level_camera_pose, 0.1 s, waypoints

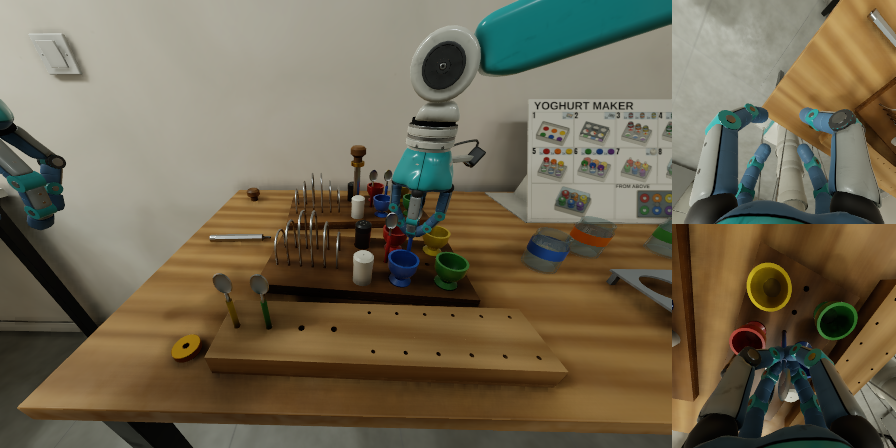R 124 192 318, 0 100 1, -43 1 -90, 2, tips 0 -8 123, 7 0 123, 0 7 123, -7 0 124. L -315 104 197, 1 100 1, 15 -1 99, 49, tips 0 31 123, 31 0 123, 0 -31 123, -32 0 123. Base. Head 0 30. Camera 284, 0 50 86, 100 0 0
R531548329500600501457501410002t500500500i500500500m500500500r500500500 L421526299501600501515499599049t500500500i500500500m500500500r500500500 B500500500 E500500

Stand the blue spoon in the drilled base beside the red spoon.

R531549330500600501457501410000t500510494i483497489m500486491r516498490 L421526299501600501515499599050t500499499
